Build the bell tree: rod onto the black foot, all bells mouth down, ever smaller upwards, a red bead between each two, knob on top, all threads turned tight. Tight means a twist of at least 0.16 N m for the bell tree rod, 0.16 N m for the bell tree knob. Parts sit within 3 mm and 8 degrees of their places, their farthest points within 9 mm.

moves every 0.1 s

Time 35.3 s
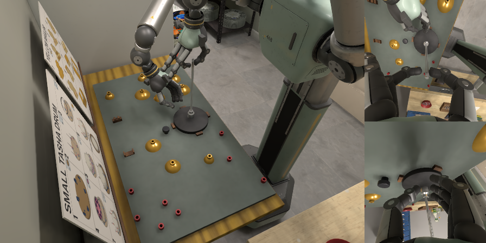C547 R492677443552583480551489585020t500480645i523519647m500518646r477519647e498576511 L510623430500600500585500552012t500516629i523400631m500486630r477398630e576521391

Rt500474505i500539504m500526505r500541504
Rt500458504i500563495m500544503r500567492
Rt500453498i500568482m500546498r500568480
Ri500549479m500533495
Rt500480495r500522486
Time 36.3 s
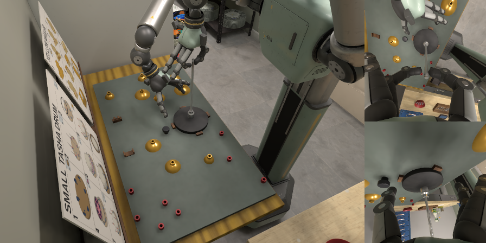C547 R492677443552583480551489585124t500428645i523602629m500570647r477602629e498576511 L510623430500600500575500566012t500516629i523400631m500486630r477398630e575522390

Rt500510499m500490499 L502499499501456500500
Rt500511500m500490500 L502500499500449500500i500497497
Rt500509500m500490500 L502500499500446500500
Rt500507500m500490500 L502499500500445500500
Rt500506500m500489500 L502499500500446500500
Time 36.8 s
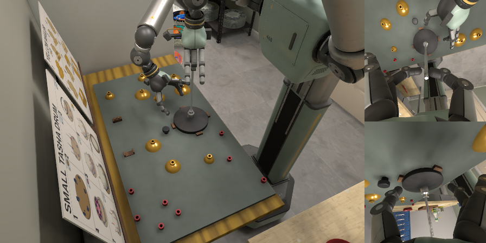C547 R492677443552583480551488585095t500441646i523602629m500554647r477602629e498576511 L510623430500600500487500599012t500516629i523400631m500486630r477398630e570527383

Rt500506500m500489500 L502499500500445500500
Rt500507499m500489496 L502499500500445500500r500500499e490510493
Rt500508499m500488491 L502500500500445500500r500499499
Rt500508499m500489487 L502500500500446500500
Rt500508498m500490488 L502499500500445500500
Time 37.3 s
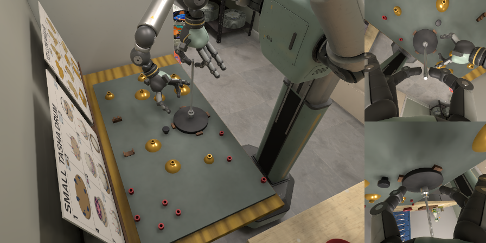C547 R492677443552583480551489585067t500451645i523602629m500535636r477602629e498576511 L510623430500600500409500540012t500516629i523400632m500486630r477397629e564532378

Rt500509495m500490492 L502499500500445500500
Rt500509491m500496496 L502499500500444500500e493508497
Rt500510489m500497499 L501500500500445500500i500496496e498502501
Rt500510488m500497500 L502499500500444500500e498501502
Rt500510492 L502499501500444500500e498501502
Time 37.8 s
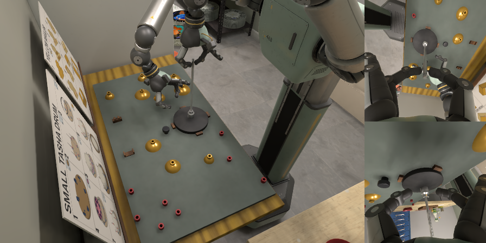C547 R492677443552583480551488585043t500467631i523602629m500527631r477602629e498576511 L510623431501600500419500442012t500516629i523400631m500486630r477397629e562536376

Rt500504499m500497499r500500501 L501499500500445500500e498502501
R501500500t500502503i500497502m500489496r500498502 L501499500500444500500e499501501
Rt500496500i500500499m500501500r500500501 L501499500501445500500e498502500
Rt500500498i500501499m500503501 L501499500500445500500e499501500
Rt500501498m500505502 L501500499500445500500e500499502
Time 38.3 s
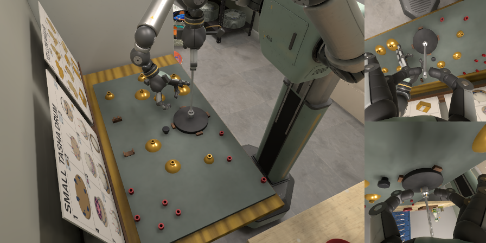C547 R492677443552583480551488585039t500468630i523602629m500525630r477602629e498576511 L510623431501600500509500400012t500516629i523400631m500486630r477397629e562536377

L502499499500445500500e499500501
Rt500503499m500499500 L502499499500444500500e499501500
Rm500501500 L501499499500445500500e498502499
Rt500502500 L501499499500446500500t500498500i500498498m500502500e498503499
Rm500501500 L501500499500452501500t500495500m500505500
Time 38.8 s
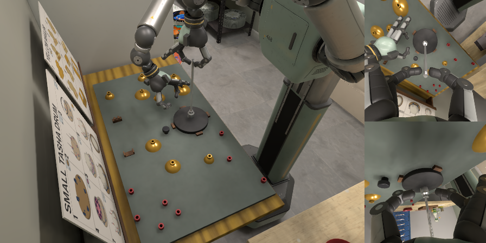C547 R492677443552583480551488585038t500471629i523603629m500527631r477602629e498576511 L510623430501600500589499455010t500515629i523400632m500487631r477397629e561536376

L502500500500461501500e495506497
L502499500500476500500t500496500i500497497m500505500
Lt500501500m500501500
Lt500496496i500498498m500509494r500503503
Lt500490492i500501501m500517488r500506505
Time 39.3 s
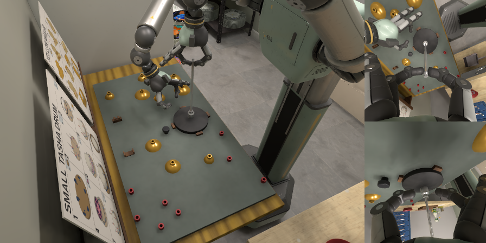C547 R492677443552583480551488585037t500472629i523603629m500527631r477602629e498576511 L510623431501600500598499483003t500512629i523401633m500491630r477398630e560537376

Lt500486490i500504503m500521484r500506505
L502499500500503500500i500506504r500506505
L502499500500516500500t500486491i500506504m500521485r500506505
L502499500500531500500i500507504r500506505
L502499500500543500500i500507504r500507505e506492506
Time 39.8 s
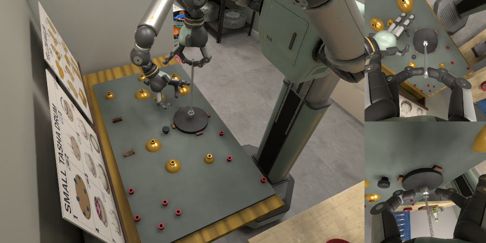C547 R492677443552583480551488585037t500472629i523603629m500527631r477602629e498576511 L510623431501600500588500452002t500511628i523410639m500491630r477407638e561536376

L502499500500551500500i500507504
L503499500500554500500i500507504
L503499500500554500500i500507504r500502501e508489510
L503499500500554500500i500507503r500502501
L503499500499554500500r500502501
